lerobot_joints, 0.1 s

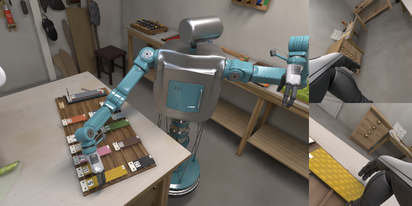R joints 53 25 -16 48 57 -68 -53, 626 -321 40, 0 0 -100, 75 67 0, 68, tips 15 5 125, 21 88 126, 4 87 126. L joints -8 87 72 123 100 -108 32, 314 411 450, 0 0 -100, -100 0 0, 96, tips 15 12 123, 21 -106 124, 4 -106 125. Torso joints 321. Base. Camera 1176 22 937, -79 -15 -59, -22 97 5
{"right_j1.pos": 53.2, "right_j2.pos": 24.9, "right_j3.pos": -16.0, "right_j4.pos": 47.9, "right_j5.pos": 57.0, "right_j6.pos": -68.0, "right_j7.pos": -52.5, "right_grip.pos": 71, "right_thumb_x.pos": 15.0, "right_thumb_y.pos": 4.9, "right_thumb_z.pos": 124.7, "right_index_x.pos": 20.8, "right_index_y.pos": 88.4, "right_index_z.pos": 125.8, "right_middle_x.pos": 4.1, "right_middle_y.pos": 87.5, "right_middle_z.pos": 125.8, "left_j1.pos": -7.8, "left_j2.pos": 87.4, "left_j3.pos": 71.5, "left_j4.pos": 122.9, "left_j5.pos": 100.0, "left_j6.pos": -107.7, "left_j7.pos": 32.2, "left_grip.pos": 100, "left_thumb_x.pos": 15.1, "left_thumb_y.pos": 12.0, "left_thumb_z.pos": 123.1, "left_index_x.pos": 21.2, "left_index_y.pos": -105.7, "left_index_z.pos": 124.2, "left_middle_x.pos": 4.1, "left_middle_y.pos": -106.2, "left_middle_z.pos": 125.3, "t1.pos": 320.6, "forward.pos": 0.0, "left.pos": 0.0, "turn_left.pos": 0.0}

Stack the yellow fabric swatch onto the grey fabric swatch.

{"right_j1.pos": 53.6, "right_j2.pos": 24.1, "right_j3.pos": -15.9, "right_j4.pos": 44.9, "right_j5.pos": 57.2, "right_j6.pos": -66.5, "right_j7.pos": -54.5, "right_grip.pos": 64, "right_thumb_x.pos": 14.9, "right_thumb_y.pos": 7.4, "right_thumb_z.pos": 124.7, "right_index_x.pos": 20.8, "right_index_y.pos": 86.1, "right_index_z.pos": 125.8, "right_middle_x.pos": 4.1, "right_middle_y.pos": 82.5, "right_middle_z.pos": 125.8, "left_j1.pos": -7.8, "left_j2.pos": 87.4, "left_j3.pos": 71.5, "left_j4.pos": 122.9, "left_j5.pos": 100.0, "left_j6.pos": -107.7, "left_j7.pos": 32.2, "left_grip.pos": 100, "left_thumb_x.pos": 15.1, "left_thumb_y.pos": 12.0, "left_thumb_z.pos": 123.1, "left_index_x.pos": 21.2, "left_index_y.pos": -105.7, "left_index_z.pos": 124.2, "left_middle_x.pos": 4.1, "left_middle_y.pos": -106.2, "left_middle_z.pos": 125.3, "t1.pos": 320.5, "forward.pos": -0.1, "left.pos": -0.1, "turn_left.pos": 0.0}
